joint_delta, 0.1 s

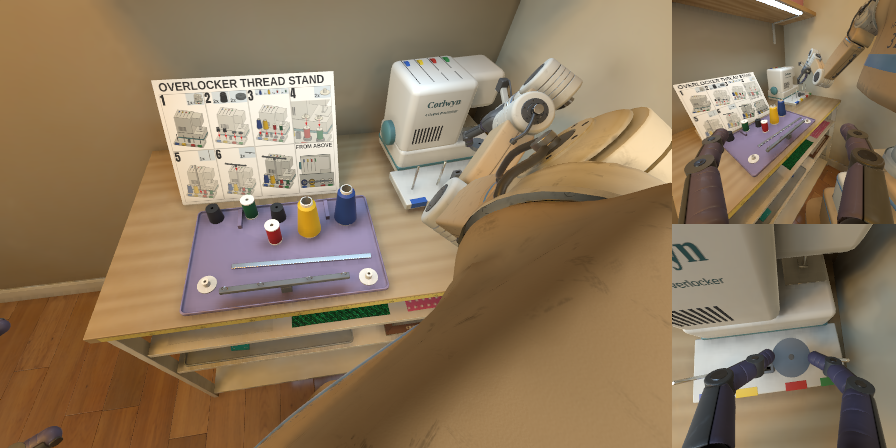R joints 25 25 78 96 4 -101 47, 222 -751 144, 38 -34 -86, -69 -72 -2, 38, tips 0 -19 146, 0 36 146. L joints 27 45 -21 110 -60 30 135, 346 111 272, 1 -99 -14, -100 -1 -2, 126, tips 0 75 146, 0 -74 147. Torso joints 541. Base. Head -48 52. Camera 68 -57 604, 41 -46 -79, -74 -67 0

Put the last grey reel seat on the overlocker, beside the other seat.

R485557553420499541473485t500516494i500475494 L500500500500500500500500 B500500500
